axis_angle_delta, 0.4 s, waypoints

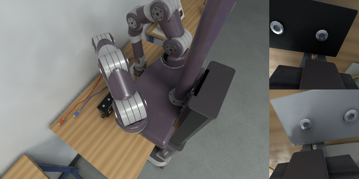R 282 -202 51, -1 0 -100, 0 -100 0, 16. L 282 36 50, -1 0 -100, -1 -100 0, 16. Base. Camera -92 331 968, 33 -39 -86, -83 -55 -6

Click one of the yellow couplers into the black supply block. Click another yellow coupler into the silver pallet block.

right position: 1.5 -0.1 0.1; rotation: -0.02 -1.00 0.01 0.7; gripper: 0.0
left position: 1.4 0.0 0.0; rotation: -0.21 -0.97 0.10 0.6; gripper: 0.0
base: 0.0 0.0 0.0
